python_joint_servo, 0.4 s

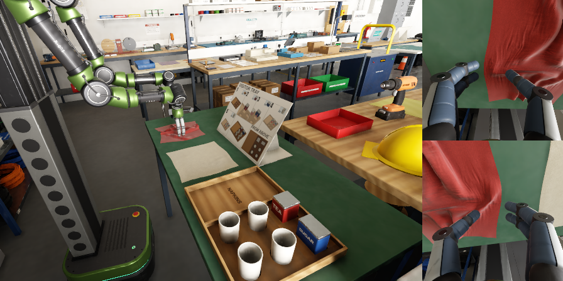R joints -20 14 69 40 -75 97, 513 8 52, 1 -1 -100, 9 -100 1, 44, tips 0 -31 146, 12 29 147, -12 31 147. L joints 8 7 79 39 -89 84, 506 213 51, 0 1 -100, 8 -100 -1, 47, tips 0 32 146, 12 -32 147, -12 -32 147. Torso joints 816. Base. Camera 441 -1106 579, 19 86 -47, 97 -24 -4
right.servo_j([-0.350, 0.246, 1.211, 0.690, -1.311, 1.697])
right.gripper.move(0.044)
right.move_thumb(0.000, -0.031, 0.146)
right.move_index(0.012, 0.029, 0.147)
right.move_middle(-0.012, 0.031, 0.147)
left.servo_j([0.143, 0.122, 1.371, 0.687, -1.545, 1.474])
left.gripper.move(0.047)
left.move_thumb(0.000, 0.032, 0.146)
left.move_index(0.012, -0.032, 0.147)
left.move_middle(-0.012, -0.032, 0.147)
torso.move(0.816)
base.move(0.000, 0.000, 0.000)

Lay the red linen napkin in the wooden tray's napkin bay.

right.servo_j([-0.513, 0.115, 1.421, 0.652, -1.274, 1.883])
right.gripper.move(0.060)
right.move_thumb(0.000, -0.039, 0.146)
right.move_index(0.012, 0.038, 0.147)
right.move_middle(-0.012, 0.038, 0.147)
left.servo_j([0.040, 0.361, 1.082, 0.694, -1.442, 1.523])
left.gripper.move(0.066)
left.move_thumb(0.000, 0.042, 0.145)
left.move_index(0.012, -0.040, 0.146)
left.move_middle(-0.012, -0.041, 0.146)
